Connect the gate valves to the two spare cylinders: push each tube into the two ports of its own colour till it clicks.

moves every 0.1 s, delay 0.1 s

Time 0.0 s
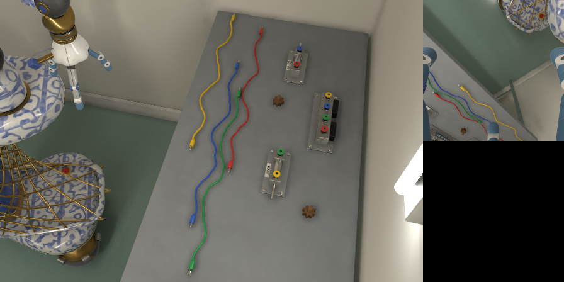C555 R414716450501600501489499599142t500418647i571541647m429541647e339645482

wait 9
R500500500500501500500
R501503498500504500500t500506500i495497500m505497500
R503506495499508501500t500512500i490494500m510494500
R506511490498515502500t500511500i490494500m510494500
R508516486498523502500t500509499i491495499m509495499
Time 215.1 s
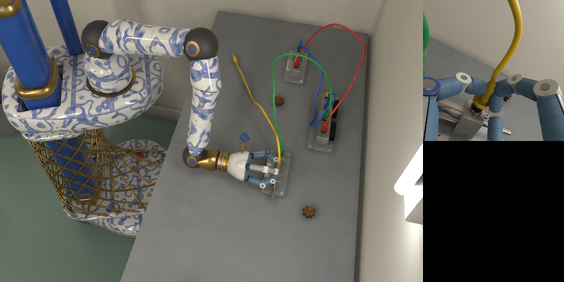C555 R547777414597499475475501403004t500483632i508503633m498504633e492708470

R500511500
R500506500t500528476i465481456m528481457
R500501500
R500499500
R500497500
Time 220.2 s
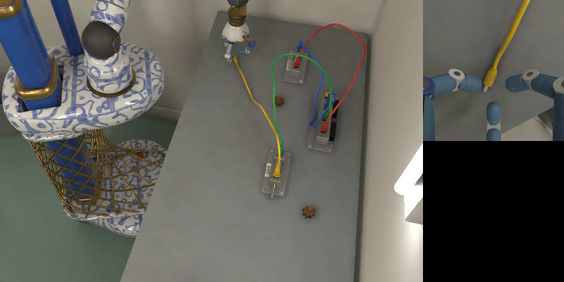C555 R522789547500600500400500493033t500476632i521512632m479512632e452690569

R499522497499499500500e507514504
R499517498e504512504
R500510499e503507502
R500504500
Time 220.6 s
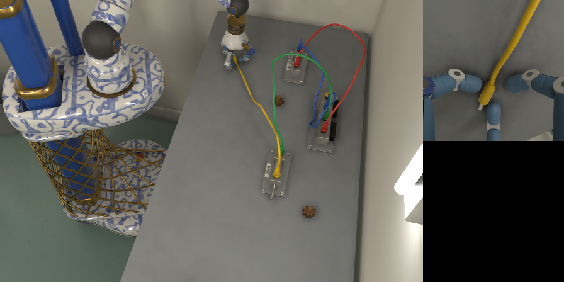C555 R521796547500600500400500492033t500476632i521512632m479512632e454694570

R500503500
hold
Rt500499501m500500501
hold
R500502499t500499502i501500501m499500502
R501501499t500502501i499499501m501499501
Rt500504501i497498501m503498501
R501501499t500504500i496498500
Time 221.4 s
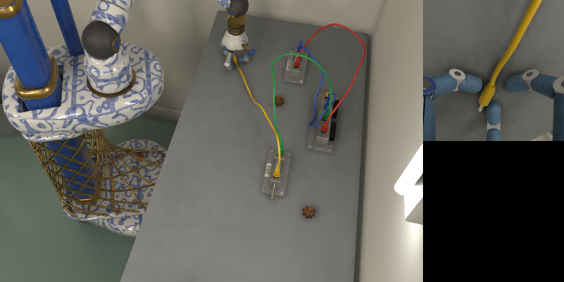C555 R521796546500600500400500492031t500477632i521512632m480512632e455695570

Rt500504500i496498500m504498500
Rt500503500i496497500m504498500
Ri496498500
Rt500498500i496498500m504498500
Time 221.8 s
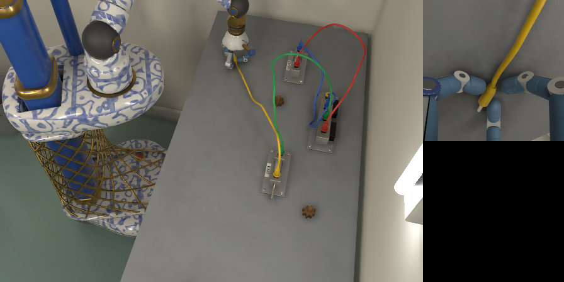C555 R522797546500600500400500492021t500481632i516509632m484510632e455695570

Ri496498500m504498500
Ri496498501m503497501
Rt500499501i496498501m503497501
Ri496498501m503497501
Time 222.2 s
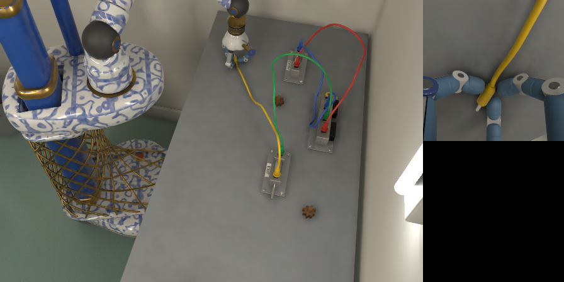C555 R522796546500600500400500492016t500479632i511507632m487508632e455695570

Ri496497500m504497500
Ri496497500m504497500
Ri496497500m504497500
Ri501500500m504497500
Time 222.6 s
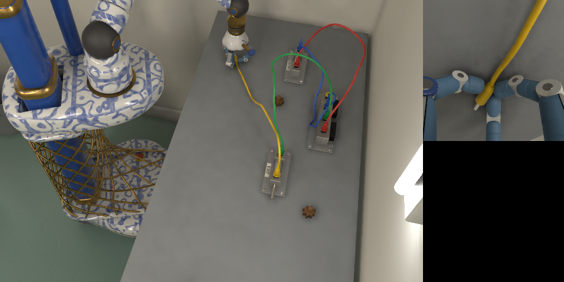C555 R522796546500600500400500492010t500479632i507504633m491505633e455695570

Rt500504498i497498497m503498497
Rt500510495i490494491m509494492
Rt500515491i483490484m515491485
Rt500515492i482490484m516490485
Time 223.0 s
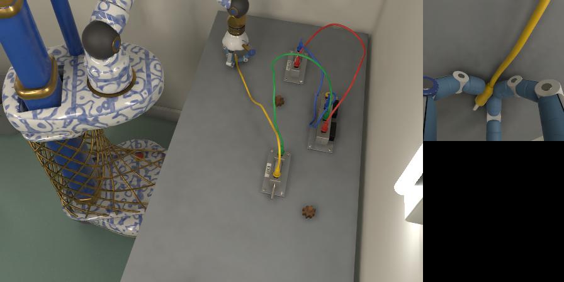C555 R522797546500600500400500492007t500481632i506503632m493505632e455695570

Rt500515491m517490484
hold
hold
R500495500
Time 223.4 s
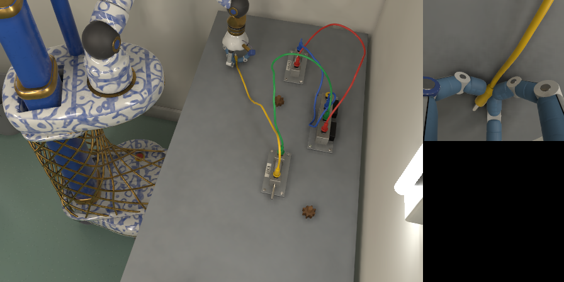C555 R522797546500600500400500492005t500482631i505504631m494504631e455695570

R500490499
R502483498499499499500
R505477496497498498500
R511475491493495495500t500513492i484490486m515490487
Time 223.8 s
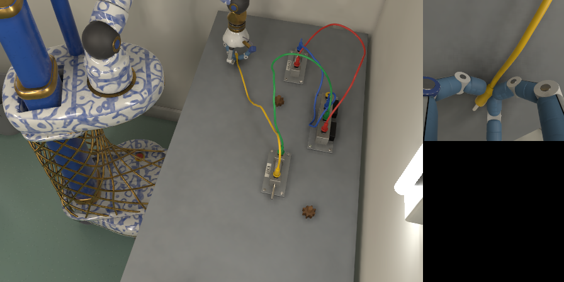C555 R522791546501600499400501491005t500482632i505504631m494505631e454693570

R517476484489492491500t500511494i487492490m512492491
R524481477485488488500i487491489m513492490e488508510
R529486471481485485500t500513493i485490487m514491488
R533489468478483483500t500515491i483489484m516490485
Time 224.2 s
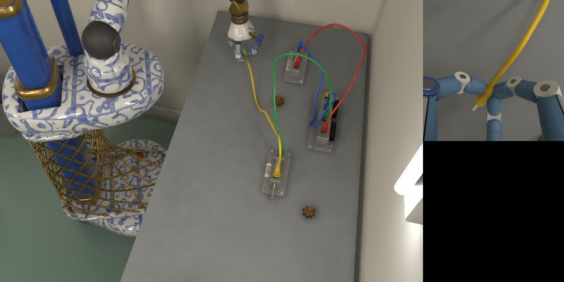C555 R531782537516597482404512476005t500482632i505504632m494504631e449692572

R533489467477483482500t500516490i482489483m517489484
R533488466477482482500
R533488466477482482500
R534488466477482481500
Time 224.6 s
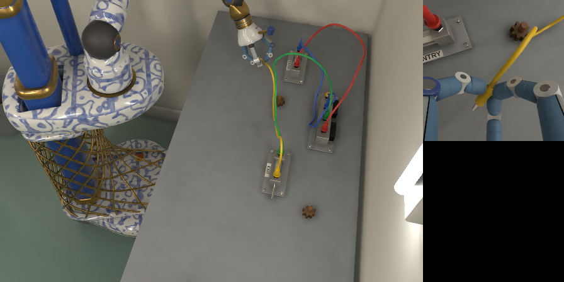C555 R545777523545580461417521448005t500482632i505504632m494504631e447698576

R534488466477482481500
R535486466477482481500
R537484467477483481500e546470456
R542483471477482481500e546496466
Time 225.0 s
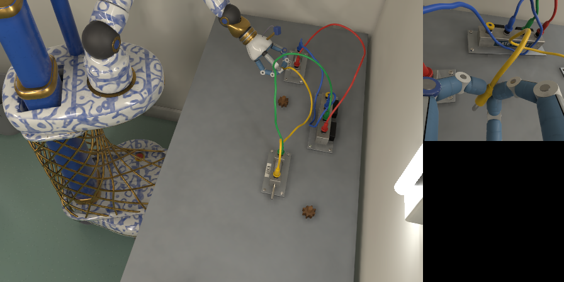C555 R561771508573550454439518423005t500482632i505504632m494504631e455692568

R545485475478481481500e545519477
R547488475479482482500e545533481
R548491476481483484500e543543482
R546497479485486487500
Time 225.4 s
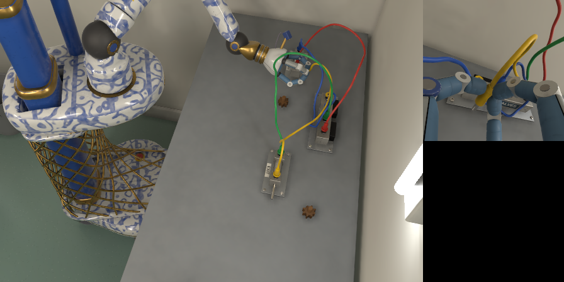C555 R580763496592515463462502407005t500482632i505504632m494504631e473696557

R541503483489490490500
R532509487493494494500
R523512491496497497500
R512511495
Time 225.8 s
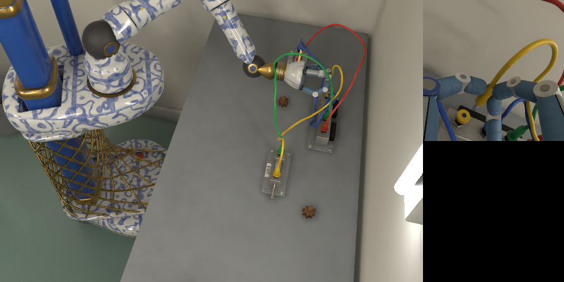C555 R596764490596499474474492404005t500482632i505504632m494504631e487713549

R505508498
R502504499t500512493i486491488m513491489
Ri487491489m512492490
hold
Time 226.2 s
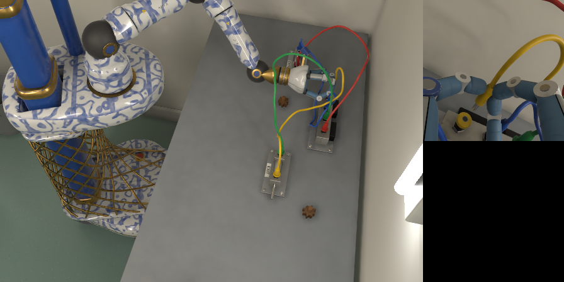C555 R598767490597499474474491404005t500482633i505504632m494504631e489717546

Rt500512493
hold
hold
hold
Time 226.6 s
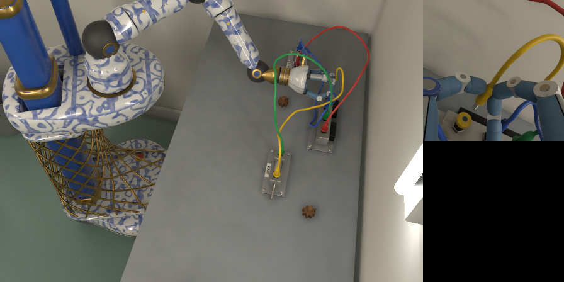C555 R598767490597499474474491404005t500482633i505504632m494504631e489717546

hold
hold
hold
hold
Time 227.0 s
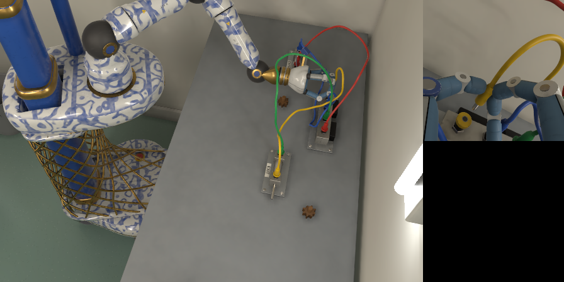C555 R598767490597499474474491404005t500482633i505504632m494504631e489717546

hold
hold
hold
hold
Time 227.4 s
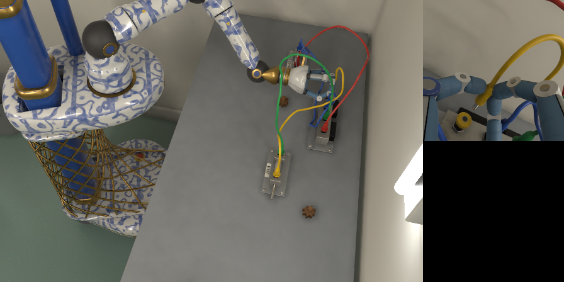C555 R598767490597499474474491404005t500482633i505504632m494504631e489717546

hold
hold
hold
hold
R498507500501499499500
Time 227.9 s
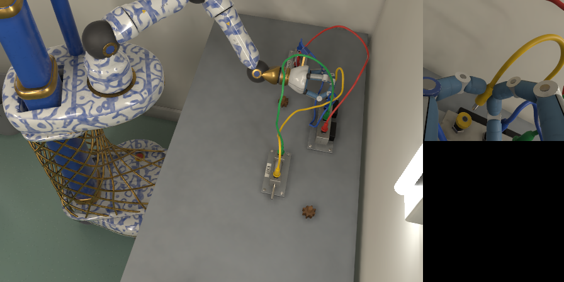C555 R598767490597499474474491404005t500482633i505504632m494504631e489717546

R497513501501499498500e501514502
R498512501
R499508501
R500507499
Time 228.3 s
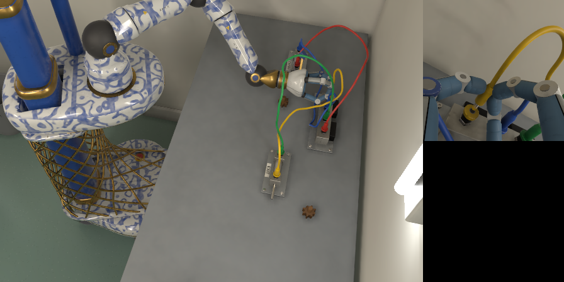C555 R598771490597497475475493404005t500482633i505504632m494504631e490721547

R500507499
R500504500
Rt500513492i486491488m513491489
R500502500t500514491i484490486m515490487
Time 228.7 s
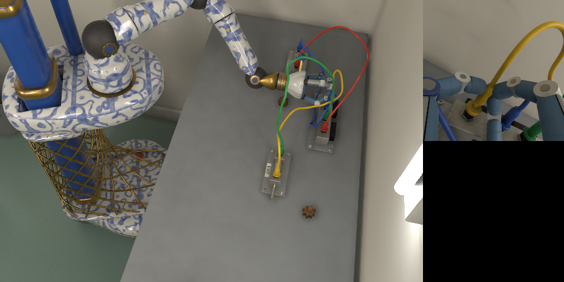C555 R598773490597497475475493404005t500482633i505504632m494504631e490723546

Rt500516490i482489484m516489485
Rt500516489i481489483m517489484
hold
hold
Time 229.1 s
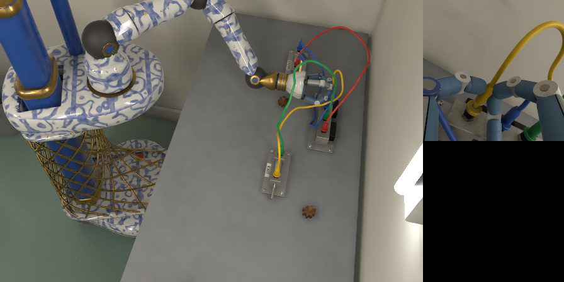C555 R598773490597497475475493404005t500482633i505504632m494504632e490723546

R500504500t500519487i478487478m520487479
R500506500t500526478i471483463m527483465
R500509500t500527476i470482460m528483462
R500510500t500527477m529482462
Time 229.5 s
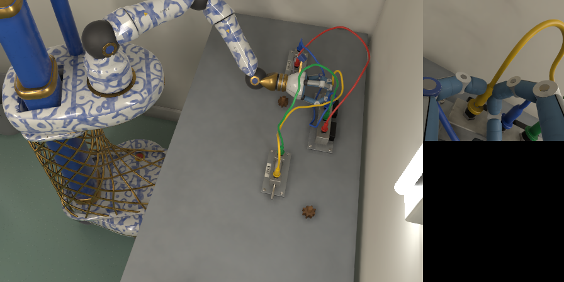C555 R598774490597497475475493403004t500483632i505504632m495504632e490723546

R499512499
R500515499
R500516499t500528476i468481458m528482460
R500515499
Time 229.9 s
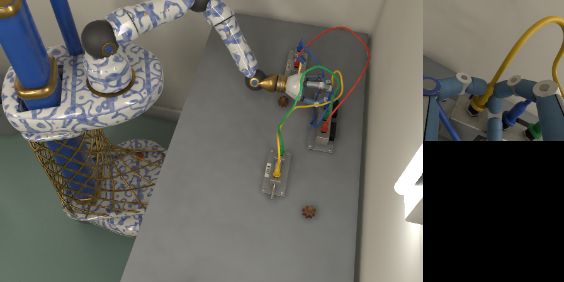C555 R597775490597496475475493403004t500483633i506504633m496504632e491725546

R501515499
Ri467481457m528481459
hold
R501514498501500500500
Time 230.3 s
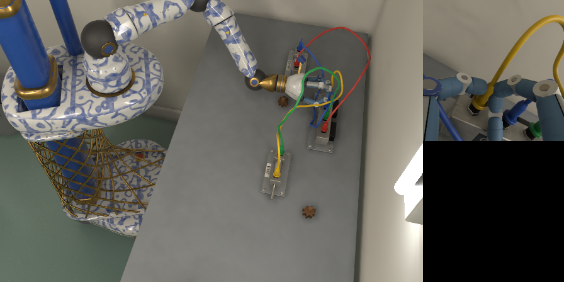C555 R597776490597497475475492404004t500483633i507504633m497505633e491725546

hold
hold
hold
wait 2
R500507499
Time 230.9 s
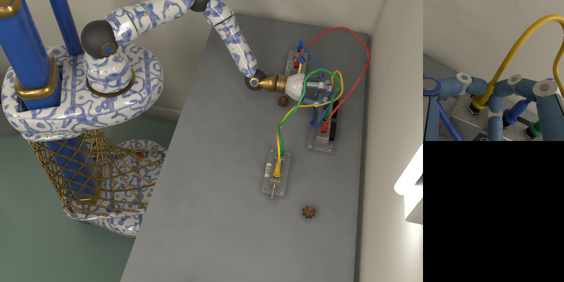C555 R597776490597497475475493403004t500483633i507504633m497504633e491725546

R500501500
R499499500e498500503
R499497499e498501503
hold
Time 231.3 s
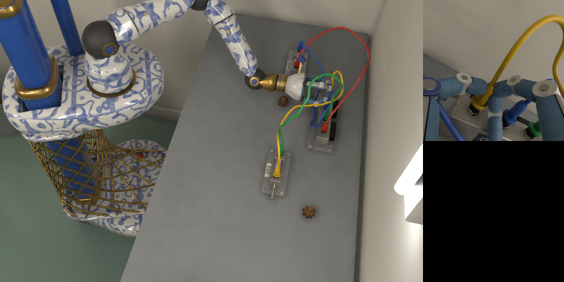C555 R597776490597498475475493403004t500483633i506503633m496504633e490724546

hold
hold
hold
R500498500
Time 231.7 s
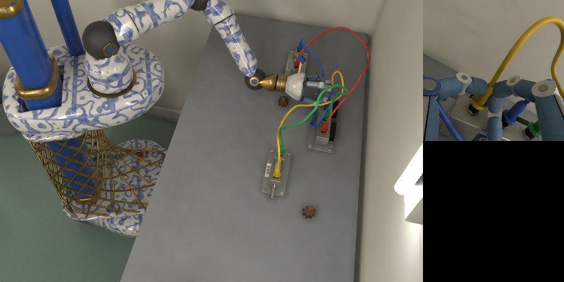C555 R597775490597498475475493403003t500483633i505503633m496504633e490724547

hold
hold
hold
hold
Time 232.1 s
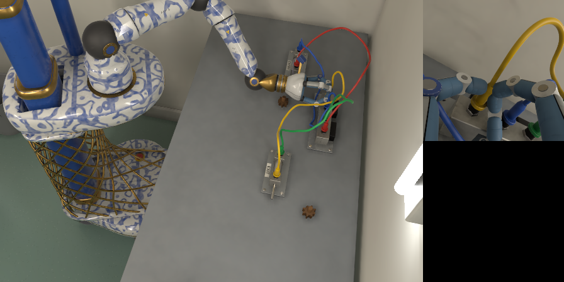C555 R597775490597497475475493404003t500483633i505503633m496504633e490724546

hold
hold
hold
hold
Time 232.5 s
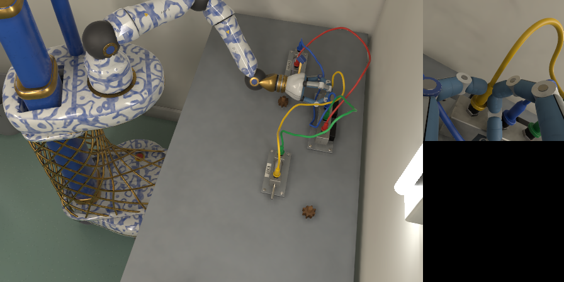C555 R597775490597497475475493403003t500483633i505503633m496504633e490724546

hold
R499499500t500528476i468481456m529481458
R499500500t500526480i471483464m526483465
Rt500515490i486492484m512492484
R497500500t500503498i504502497m494502497
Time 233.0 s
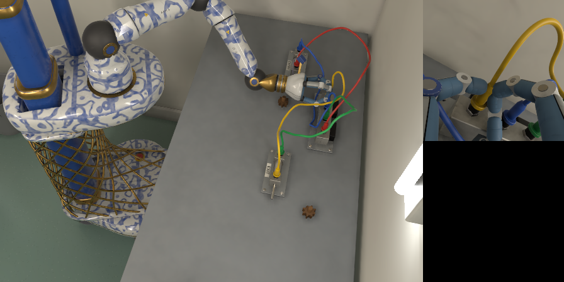C555 R597775490597497475475493403003t500483633i505503634m496504633e490724546

R495500501t500500499i510505499m490504499
R490498502t500505499i506502500m493501500
R481494504t500500499i508503501m489503501
R472489506t500493500i509505501m489505501
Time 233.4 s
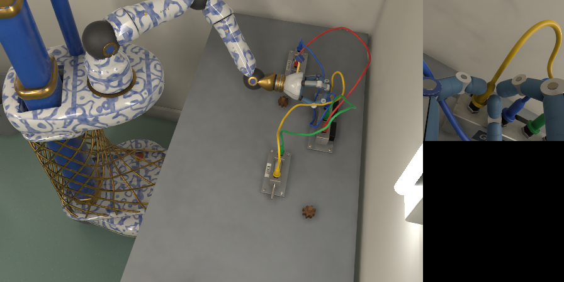C555 R595775491597497475475493403013t500483633i512507632m489507632e489723548

R461482510t500487500i512507500m489507500e480477522
R452476512m493505500e474472525
R445471514e468466526
R443470514i502501500e465464523
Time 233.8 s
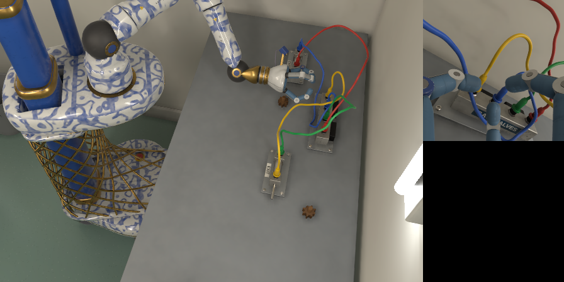C555 R580768495597498475475493403036t500474633i522513632m477513632e482714556

R447472512e466467518
R455475510e469470513
R468482507e476479509
R479488505e484488506
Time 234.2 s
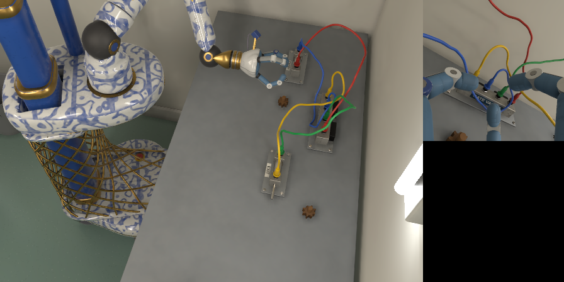C555 R558757500597498475475493403040t500472632i524514632m476514632e468699564

R490494503
hold
R500500500
hold
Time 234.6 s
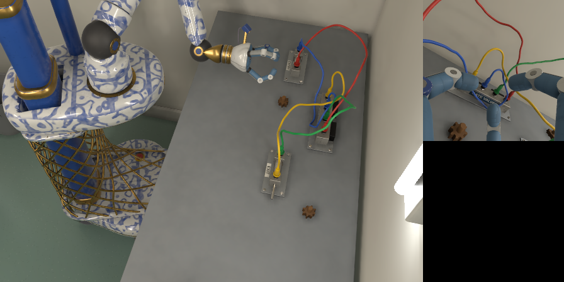C555 R552753502597498475475493403040t500472632i524514632m476514632e464696565

hold
hold
hold
hold
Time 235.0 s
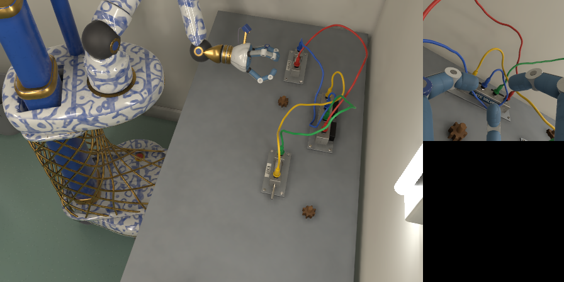C555 R552754502597497475475493404040t500472632i524514632m476514632e464696565

hold
hold
hold
hold
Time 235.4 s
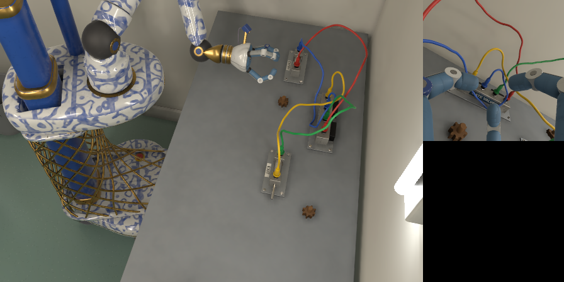C555 R552753502597497475475493404040t500472632i524514632m476514632e464696565

done
